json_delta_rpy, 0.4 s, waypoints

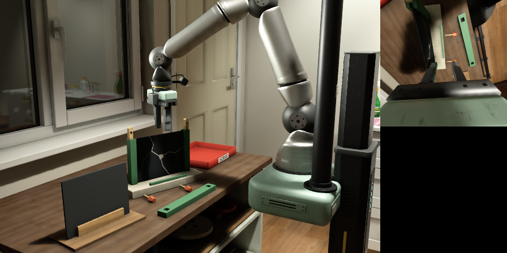R 459 163 232, 0 -1 -100, -94 33 0, 41. Camera -326 1251 515, 52 -83 -21, -85 -53 0

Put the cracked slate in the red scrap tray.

{"arm": {"position": {"x": 52.5, "y": -24.9, "z": -11.3}, "rotation": {"roll": -0.1, "pitch": -0.2, "yaw": 0.0}}}
